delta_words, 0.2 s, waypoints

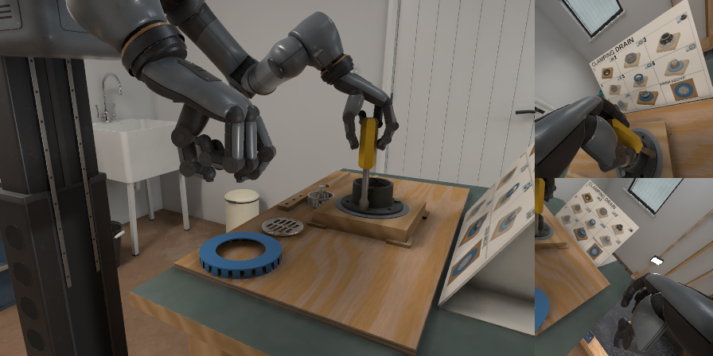R -48 114 389, 0 100 0, 96 -1 -27, 9, tips 17 29 107, 25 64 109, 6 44 75, -13 40 67. L 194 126 707, 1 100 -2, -100 1 2, 33, tips 16 -22 123, 26 -72 124, 6 -72 124, -13 -40 66. Base. Camera 319, 0 27 96, 100 0 0

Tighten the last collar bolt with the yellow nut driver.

R right 0 open 1t500500500i500500500m500500500r500500500 L up 1 near 1 tipaway 1 ccw 17 close 1t500500500i500500500m500500500r500500500
